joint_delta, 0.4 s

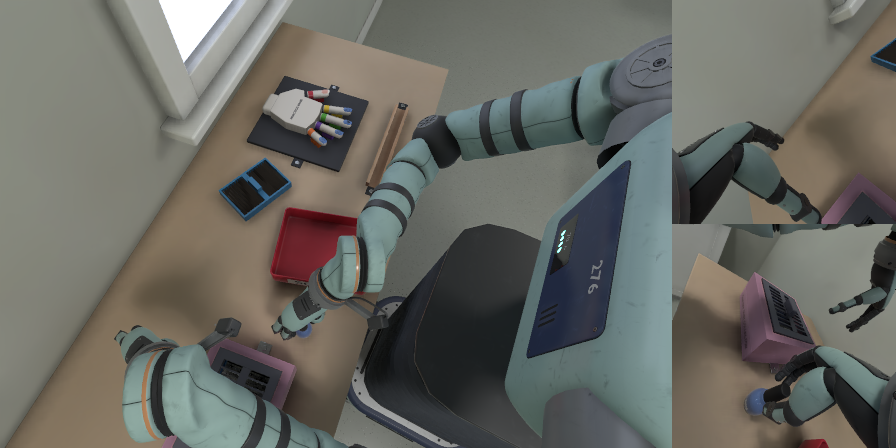R joints 49 10 -68 101 48 -86 64, 345 137 863, 0 0 -100, 63 78 0, 29, tips 13 19 105, 20 60 105, 5 60 105. L joints 25 12 8 116 53 -123 46, 490 270 949, -1 0 -100, -100 0 1, 81, tips 13 10 103, 18 -89 104, 3 -90 105. Torso joints 291. Base. Camera 268 227 1513, 15 -40 -90, -90 -44 5

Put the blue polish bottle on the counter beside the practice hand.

R499501500500499501500485t500509500i500490500m500492500 B500500500
